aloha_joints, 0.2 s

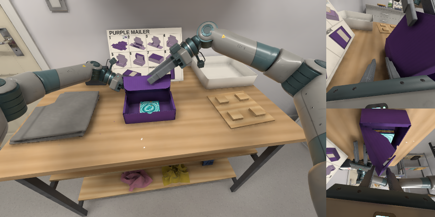R joints 90 40 -78 91 -50 62 -37, 639 -42 172, -7 83 -56, -98 4 18, 42. L joints 90 22 -106 58 -17 63 -73, 728 -11 33, -17 -86 -48, -96 3 28, 36. Torso joints 530. Base. Camera 138 -13 462, 73 -11 -68, -16 -99 0
[1.568, 0.385, -1.848, 1.006, -0.302, 1.100, -1.274, 0.28, 1.564, 0.697, -1.357, 1.586, -0.866, 1.083, -0.653, 0.33, 0.530, 0.000, 0.000, 0.000]

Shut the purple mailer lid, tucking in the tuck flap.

[1.568, 0.385, -1.848, 1.010, -0.302, 1.097, -1.273, 0.28, 1.552, 0.782, -1.375, 1.804, -1.046, 0.914, -0.669, 0.33, 0.530, 0.000, 0.000, 0.000]
